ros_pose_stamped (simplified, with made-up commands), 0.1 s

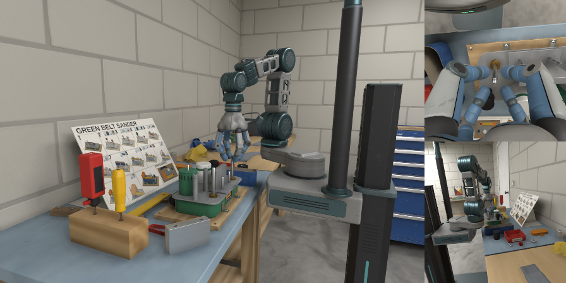R 290 158 154, 0 0 -100, 68 73 0, 33, tips 0 -26 158, 26 0 157, 0 26 157, -26 0 157. Base. Camera -93 1059 370, 45 -88 -17, -89 -46 1
pose: {position: {x: 0.2905, y: 0.1580, z: 0.1535}, orientation: {x: -0.368, y: -0.930, z: 0.001, w: 0.002}}
gripper: {position: 0.0329}
thumb: {thumb_x: 0.0000, thumb_y: -0.0258, thumb_z: 0.1576}
index: {index_x: 0.0263, index_y: 0.0000, index_z: 0.1575}
middle: {middle_x: 0.0000, middle_y: 0.0261, middle_z: 0.1574}
ring: {ring_x: -0.0264, ring_y: 0.0000, ring_z: 0.1574}
base: {forward: 0.0000, left: 0.0000, turn_left: 0.000}

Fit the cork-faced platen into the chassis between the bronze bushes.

pose: {position: {x: 0.2905, y: 0.1580, z: 0.1537}, orientation: {x: -0.368, y: -0.930, z: 0.001, w: 0.002}}
gripper: {position: 0.0381}
thumb: {thumb_x: 0.0000, thumb_y: -0.0308, thumb_z: 0.1596}
index: {index_x: 0.0323, index_y: 0.0000, index_z: 0.1595}
middle: {middle_x: 0.0000, middle_y: 0.0301, middle_z: 0.1594}
ring: {ring_x: -0.0324, ring_y: 0.0000, ring_z: 0.1594}
